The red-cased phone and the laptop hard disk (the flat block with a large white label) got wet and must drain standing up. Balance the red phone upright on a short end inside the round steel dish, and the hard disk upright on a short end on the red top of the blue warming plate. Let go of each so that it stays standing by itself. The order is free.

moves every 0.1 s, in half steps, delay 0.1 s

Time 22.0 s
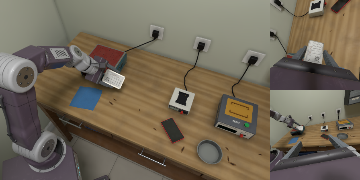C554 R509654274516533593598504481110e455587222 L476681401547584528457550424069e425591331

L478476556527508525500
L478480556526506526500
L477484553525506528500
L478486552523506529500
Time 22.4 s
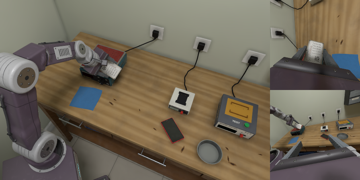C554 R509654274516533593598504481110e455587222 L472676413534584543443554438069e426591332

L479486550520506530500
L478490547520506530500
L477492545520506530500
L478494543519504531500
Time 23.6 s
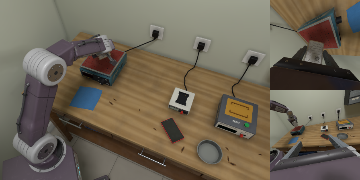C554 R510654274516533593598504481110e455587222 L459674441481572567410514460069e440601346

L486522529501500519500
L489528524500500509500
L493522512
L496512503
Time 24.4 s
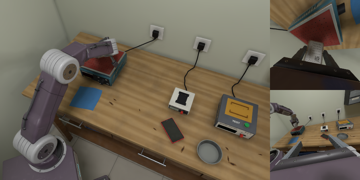C554 R510654274516533593598504481110e455587222 L456680448470568566409500459069e445608354

hold
hold
L499496497
L500494496
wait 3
L498498499
L498502499
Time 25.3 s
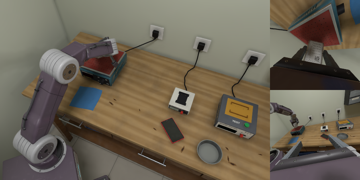C554 R510654274516533593598504481110e455587222 L456680448470569566409500459069e445608353

L498506499
L499508497
L499508497
L499508497502500501500
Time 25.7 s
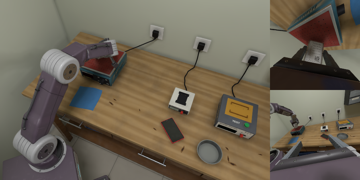C554 R510654274516533593598504481110e455587222 L456682448470569566409500459069e445609354

L498508499
L500508500
L498506499
L499506497
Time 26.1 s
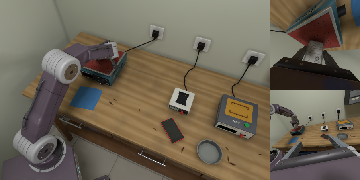C554 R510654274516533593598504481110e455587222 L456684448469568567409499459069e445610354

L499504497
L499504497
L499504497
L499504497
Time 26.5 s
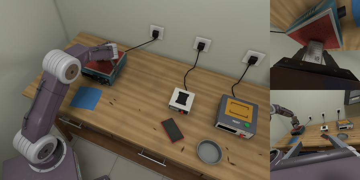C554 R510654274516533593598504481110e455587222 L456686448469568567409499459069e446610355

L499498497
hold
hold
hold
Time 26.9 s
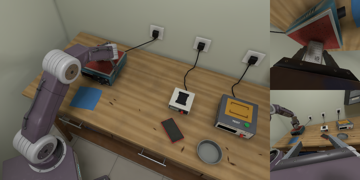C554 R510654274516533593598504481110e455587222 L456686448470568567409500459069e446610355

hold
hold
L500498500500500500531
hold
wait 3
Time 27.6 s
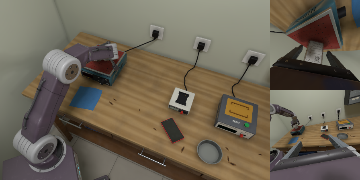C554 R510654274516533593598504481110e455587222 L456686448470568567409500459100e446610355

L501488489
L506476481
L514454467
L520438452
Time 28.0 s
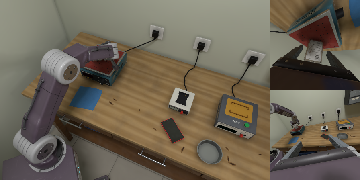C554 R510654274516533593598504481110e455587222 L457683445470568567409500459100e445609353

L524426440
L525424439500500500500
L521432446
L516446459
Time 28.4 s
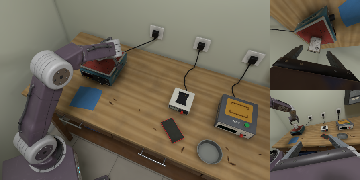C554 R510654274516533593598504481110e455587222 L462667434470568567409500459100e444601343

L509468475
hold
hold
hold
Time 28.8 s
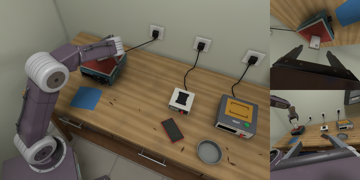C554 R510654274516533593598504481110e455587222 L464662429470568567409500459100e443598339

hold
hold
R512498484500508500500 L516500484498498499510
R524498465500516500500 L533504466495498497500
R537500447500522500500 L551512451486496492500
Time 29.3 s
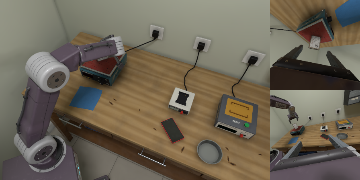C554 R510654273518533593598504479110e455587222 L465662428470568566409500459100e444598339

R543500437500528500500 L561518440477494487500
R541500431500530500500 L568522433470492483500
R535500435500528500500 L571526427469494482500
R526500446500522500500 L574530425467494481500
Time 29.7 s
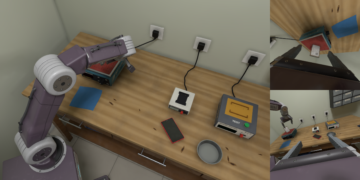C554 R519654260535532588592504461110e455587221 L477666416473579555411501455110e449601338

R519500458500518500500 L577532424466494483500
R512498475498512499500 L577534424464496482500
R505498487 L577534424464498482500
R501500494500502500500 L575536423467498481500
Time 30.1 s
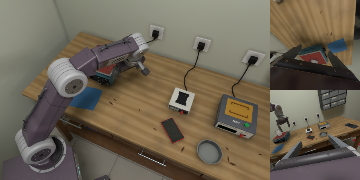C554 R523654251546532582586504450110e454587220 L494672401482593533413500451110e455606340

L575536423467498481500
L575538423465500480500
L574538425465502480500
L571540427465502480500
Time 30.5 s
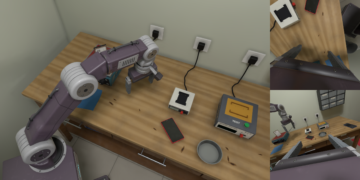C554 R524655250547532582586504449110e455587220 L512681382495600507413499450110e463614342

L570540429465502480500
L567540430465502480500
L565540433465502480500
R498498499 L560540438465504480500
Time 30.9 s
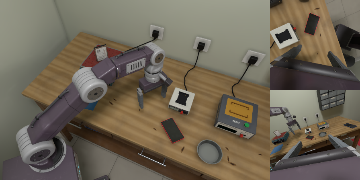C554 R523655251547532582586504449110e455587220 L525689369506599485413498452110e468621344

L556540442466504479500
L551540446466504479500
L547542449468504480500
L543548453473502483500
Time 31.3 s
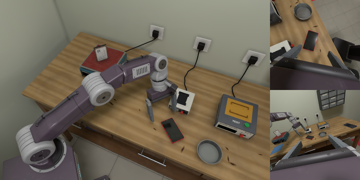C554 R524655251547532582586504449110e455587220 L537698357518591462411498455110e472631347

L538550457480502486500
L528546467489500491500
L516540479
L509526489
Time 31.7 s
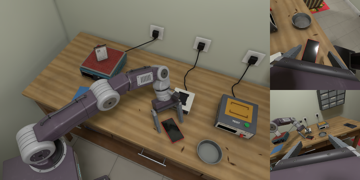C554 R524655251547533582586504449110e455587220 L545708348524582449410499457110e475641348

L503514495
L501504498501500498500
hold
hold
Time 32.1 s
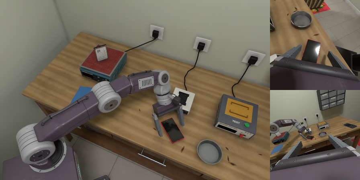C554 R524655251547532582586504449110e455587220 L546712346525582449410500456110e476643348

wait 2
L497498501
R496498500
L497498501
hold
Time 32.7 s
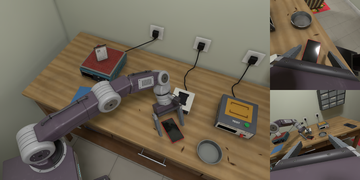C554 R523654251547532582586504449110e454587220 L546712346525582449410500456110e476642348

R498498499
hold
L498500499
L499504497
L500508496
L500510496
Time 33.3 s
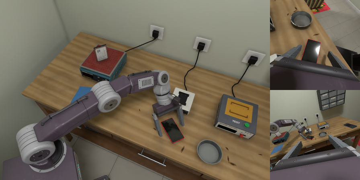C554 R523654251547532582586504449110e454587220 L546713346525582449410500456110e476643348

L500510496500502500500
L500508496
L500508496
L500508496
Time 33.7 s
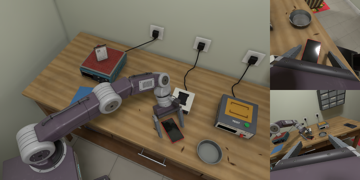C554 R523654251547532582586504449110e454587220 L546715345525582448410500457110e477645348

R498498499 L500508496
L502508497
L502508497
L499508497
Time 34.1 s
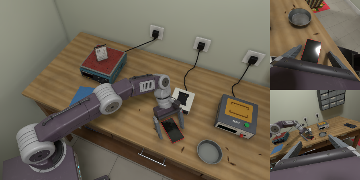C554 R523654251547532582586504449110e454587220 L547717344525582448410500457110e477646347

L498506499
L498504499
L498506499
L498498499
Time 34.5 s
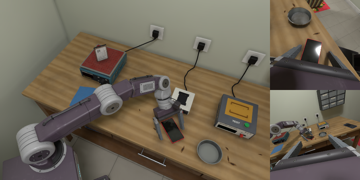C554 R523654250547532582586504449110e454587220 L547719344525582448410500457110e477647347

hold
hold
hold
hold
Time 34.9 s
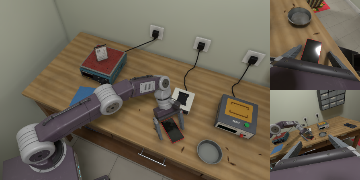C554 R523654251547532582586504449110e454587220 L547718344525582448410500457110e477646347

hold
L497498501500500500460
L497498501500500500460
L498498499500500500460
L498498499500500500460
L500498500500500500460
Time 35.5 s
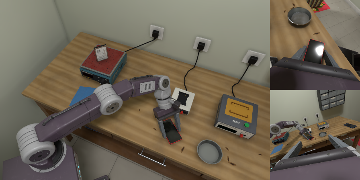C554 R523654251547532582586504449110e454587220 L547718344524582448410500457070e477646347

L500498500500500500460
L498498499500500500490
L498498499500500500490
L498490499500500500490
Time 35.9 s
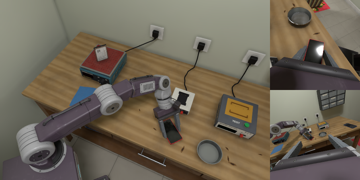C554 R523654251547532582586504449110e454587220 L547718344524582448410500457067e477647347

L498476499
L498460499
L498448499
L497450501
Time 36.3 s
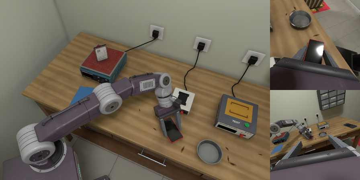C554 R523654251547532582586504449110e454587220 L547713344524582449410500457067e477644347

L497462501
L498476499
L498488499
hold
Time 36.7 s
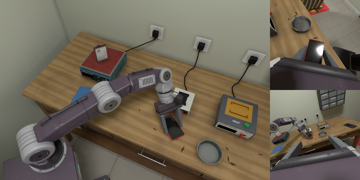C554 R523654251547532582586504449110e454587220 L547706344524582448410500457067e476641347

hold
L503486495503504495500
L509476492509508489500
L512472491514510483500
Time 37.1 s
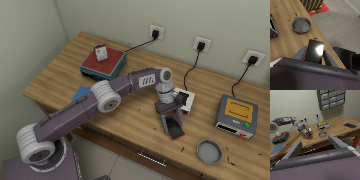C554 R523654251547532582586504449110e454587220 L548704344525582449409503459067e476640346

L515476490519514479500
L518478489523516476500
L518480489524518477500
L519480487524518477500
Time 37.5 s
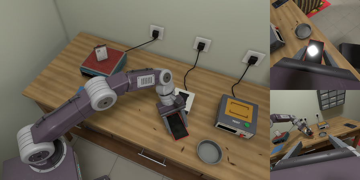C554 R523654251547532582586504449110e454587220 L551700342534584458407523470067e474629342

L521480487526520478500
L524480486527520481500
L525482484527520481500
L526484482527518481500
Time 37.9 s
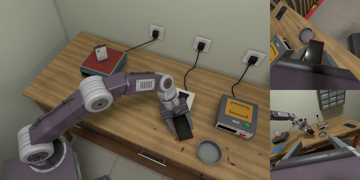C554 R523654251547532582586504449110e454587220 L557696339541586469409541490067e472621336

L526486482529518482500
L527486481530520483500
L528486479530520483500
L527488481529518484500
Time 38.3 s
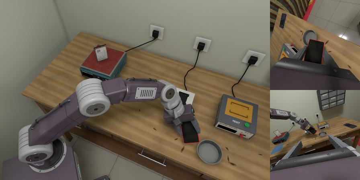C554 R523654250547532582586504449110e454587220 L563694335549585481416552514067e472617330

L526488482529516484500
L526490482529516484500
L526492482532516484500
L525492484533516486500
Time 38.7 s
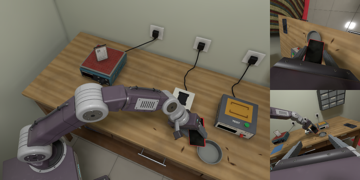C554 R523654250547532582586504449110e454587220 L569693331557582493425555536067e472615324

L525494484535514487500
L521496487534512489500
L519496487531510490500
L517496491527508492500
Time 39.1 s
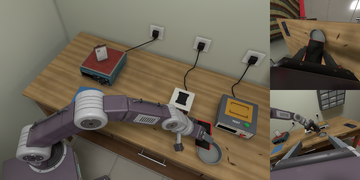C554 R523654250547532582586504449110e454587220 L574692328564577506434550556067e473614318

L514498492524506495500
L510498494521506496500
L509496496521506496500
L510498494523504497500
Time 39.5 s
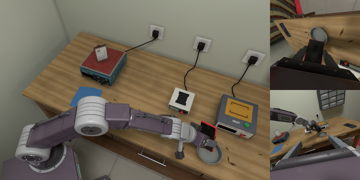C554 R523654250547532582586504449110e454587220 L578692326567573515439542567067e474615313

L510498494527504497500
L512498495530506496500
L512498495533506498500
L515498494537504500500
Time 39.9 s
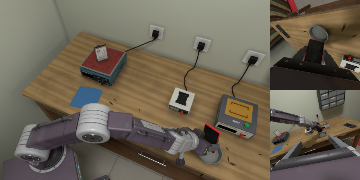C554 R523654250547532582586504449110e454587220 L581693325569567529443526578067e476619308

L514500492538504501500
L514504492536502502500
L514508492530502503500
L515520490520502502500
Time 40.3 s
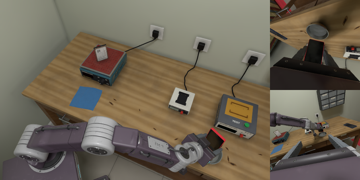C554 R523654250547532582586504449110e454587220 L584694323568560542444506583067e479624303

L513528489509500500500
L508522493
L502512497
hold
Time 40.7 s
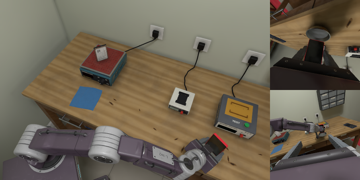C554 R523654250547532582586504449110e454587220 L586699321568558546444500583067e483633300

hold
hold
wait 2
L496498503
hold
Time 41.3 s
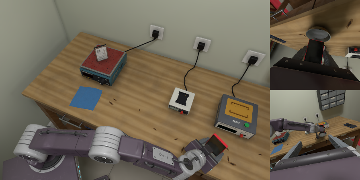C554 R523654250547532582586504449110e454587220 L586699321568558546444500583067e483633300

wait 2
L497498501
L497504501
L497508501
L497508501
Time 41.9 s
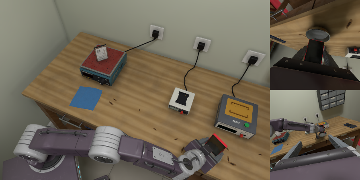C554 R523654250547532582586504449110e454587220 L586700321568558546444500583067e483633300

L497506501
L497506501501502498500
L499506502
L499508502
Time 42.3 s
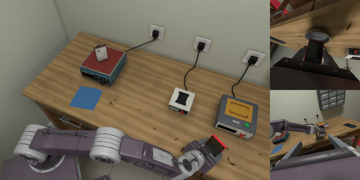C554 R523654250547532582586504449110e454587220 L586702322568557545445500583067e483634300

L497508501
L497508501
L497508501
L497506501
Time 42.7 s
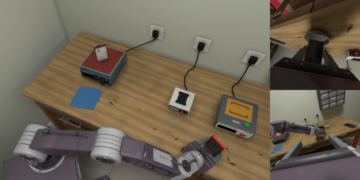C554 R523654250547532582586504449110e454587220 L586705322569557545445500584067e484635300

L497506501
L498506499
L498506499
L497506501
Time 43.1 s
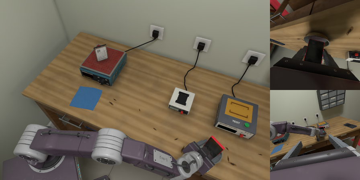C554 R523654250547532582586504449110e454587220 L586707322568557545445500583067e484637300

L497504501
L497504501
L497504501
L497504501
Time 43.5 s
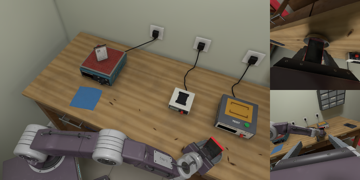C554 R523654250547532582586504449110e454587220 L586708322569557545445500583067e485638300

L497498501
hold
hold
hold
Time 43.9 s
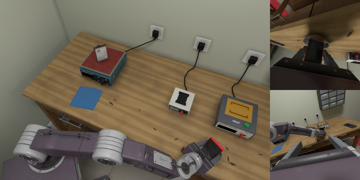C554 R523654250547532582586504449110e454587220 L586709321569557545445500584067e485638300

hold
hold
L499498502500500500529
hold
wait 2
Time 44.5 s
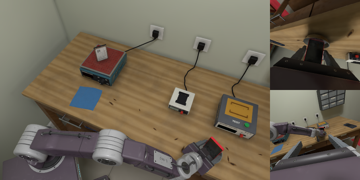C554 R523654250547532582586504449110e454587220 L586709322569557545445500584088e485638300

L497496501
L489488496
L479478488
L464462478
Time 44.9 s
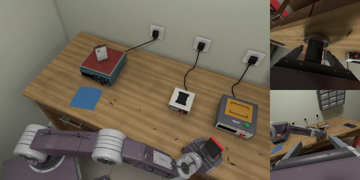C554 R523654250547532582586504449110e454587220 L585707321569557545445500584096e484637299

L450446470
L440436464
L437434462
L445442467
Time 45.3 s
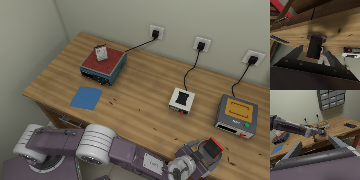C554 R523654250547532582586504449110e454587220 L575696314569557545445500584096e478623296

L456452475
L473472487
L489490496
hold
